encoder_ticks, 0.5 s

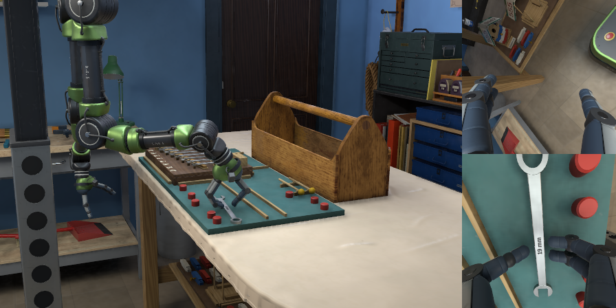R joints 37 -7 104 22 -63 145, 420 -429 978, 0 0 -100, -99 10 0, 25, tips 0 -22 129, 12 21 130, -12 21 131. L joints 87 -5 59 -3 -71 -63, 161 451 745, 54 2 -84, -74 -47 -49, 126, tips 0 75 145, 12 -74 147, -12 -74 147. Torso joints 833. Base. Camera -150 -1919 1528, 35 91 -23, 93 -36 0
2466,1968,3231,2295,1332,3700,25,0,-22,129,12,21,130,-12,21,131,3042,1988,2723,2015,1244,1335,126,0,75,145,12,-74,147,-12,-74,147,833,0,0,2048

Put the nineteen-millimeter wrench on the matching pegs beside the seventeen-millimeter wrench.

2461,1963,3218,2285,1360,3713,25,0,-22,129,12,21,130,-12,21,130,3042,1988,2723,2015,1244,1335,126,0,75,145,12,-74,147,-12,-74,147,833,0,0,2048
